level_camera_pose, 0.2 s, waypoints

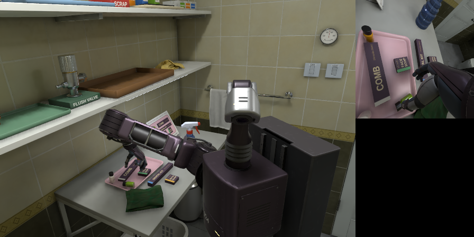R -237 629 988, -37 92 -11, 89 38 25, 60, tips 12 3 105, 20 75 105, 5 75 105, -9 33 55, -18 33 50. Base. Camera 1564, -2 37 93, 100 4 0
R441657497463592489589538525060t500500500i500500500m500500500r500500500l500500500 B500500500

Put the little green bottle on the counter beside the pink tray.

R439658495478595480583530548060m500501500
